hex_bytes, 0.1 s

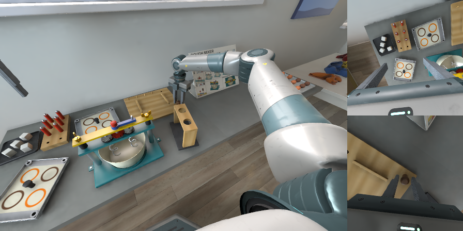R 34 522 656, 0 100 0, 79 0 -62, 44. L -592 254 350, 0 100 0, 93 0 38, 128. Base. Head -22 44. Camera 566, 0 70 72, 100 0 0

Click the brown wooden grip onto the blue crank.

800800800800800800D60800800800800800800000800800800800800
